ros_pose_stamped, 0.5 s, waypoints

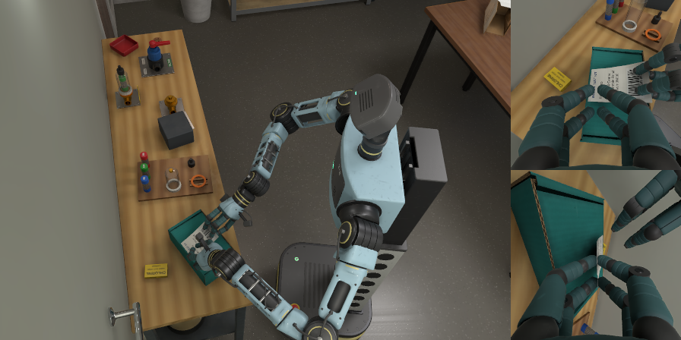R 498 116 118, 61 57 -54, 40 37 84, 0, tips 18 -5 130, 19 8 130, -19 9 131, -19 -3 131. L 522 206 134, 50 -45 -74, -66 -75 1, 3, tips 19 10 131, 19 -10 131, -19 -9 131, -19 10 131. Base. Camera 350 804 1470, 1 -58 -82, -99 -9 5
right_pose: {position: {x: 0.4976, y: 0.1161, z: 0.1183}, orientation: {x: 0.350, y: 0.805, z: 0.439, w: 0.191}}
right_gripper: {position: 0.0000}
right_thumb: {thumb_x: 0.0185, thumb_y: -0.0046, thumb_z: 0.1296}
right_index: {index_x: 0.0186, index_y: 0.0085, index_z: 0.1299}
right_middle: {middle_x: -0.0186, middle_y: 0.0088, middle_z: 0.1308}
right_ring: {ring_x: -0.0186, ring_y: -0.0033, ring_z: 0.1306}
left_pose: {position: {x: 0.5221, y: 0.2061, z: 0.1344}, orientation: {x: 0.874, y: -0.329, z: 0.334, w: 0.131}}
left_gripper: {position: 0.0030}
left_thumb: {thumb_x: 0.0188, thumb_y: 0.0095, thumb_z: 0.1309}
left_index: {index_x: 0.0186, index_y: -0.0096, index_z: 0.1308}
left_middle: {middle_x: -0.0186, middle_y: -0.0095, middle_z: 0.1307}
left_ring: {ring_x: -0.0186, ring_y: 0.0095, ring_z: 0.1314}
base: {forward: 0.0000, left: 0.0000, turn_left: 0.000}

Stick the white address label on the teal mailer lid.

right_pose: {position: {x: 0.4932, y: 0.1119, z: 0.1002}, orientation: {x: 0.358, y: 0.825, z: 0.400, w: 0.175}}
right_thumb: {thumb_x: 0.0185, thumb_y: -0.0018, thumb_z: 0.1288}
right_index: {index_x: 0.0186, index_y: 0.0025, index_z: 0.1278}
right_middle: {middle_x: -0.0186, middle_y: -0.0012, middle_z: 0.1260}
right_ring: {ring_x: -0.0186, ring_y: 0.0046, ring_z: 0.1275}
left_pose: {position: {x: 0.5572, y: 0.1705, z: 0.1037}, orientation: {x: 0.874, y: -0.329, z: 0.335, w: 0.129}}
left_gripper: {position: 0.0029}
left_thumb: {thumb_x: 0.0188, thumb_y: 0.0096, thumb_z: 0.1309}
left_index: {index_x: 0.0186, index_y: -0.0096, index_z: 0.1307}
left_middle: {middle_x: -0.0186, middle_y: -0.0094, middle_z: 0.1306}
left_ring: {ring_x: -0.0186, ring_y: 0.0099, ring_z: 0.1315}
base: {forward: 0.0000, left: -0.0001, turn_left: 0.000}
